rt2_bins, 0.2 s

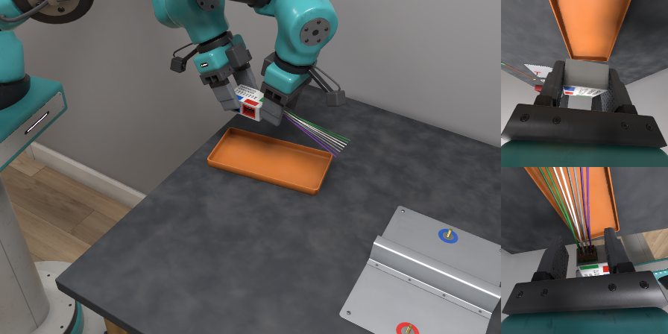R 701 148 142, -18 5 -98, -26 -97 0, 51. L 618 161 141, 49 -12 -86, 26 97 1, 50. Camera 888 -631 689, -22 72 -66, 95 32 3

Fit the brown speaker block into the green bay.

0 134 124 145 128 128 128 118 128 128 127 128 128 130 146
